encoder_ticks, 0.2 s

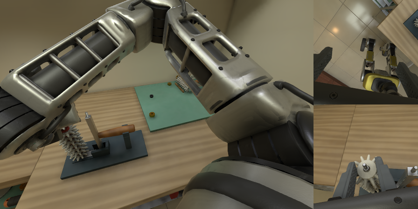R joints 118 16 -107 122 -118 93 119, 449 -52 1043, 77 -18 -62, -23 -97 0, 32. L joints -21 147 56 75 140 -115 36, 365 233 1301, 0 0 -100, 0 -100 0, 110. Torso joints 383. Base. Head -46 37. Camera 101 -62 1270, 56 -57 -60, -72 -70 0
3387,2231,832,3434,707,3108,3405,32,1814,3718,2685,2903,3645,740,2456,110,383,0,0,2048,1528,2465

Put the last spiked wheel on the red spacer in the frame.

3375,2226,822,3435,692,3107,3416,25,1814,3718,2685,2903,3645,740,2456,110,383,0,0,2048,1528,2465
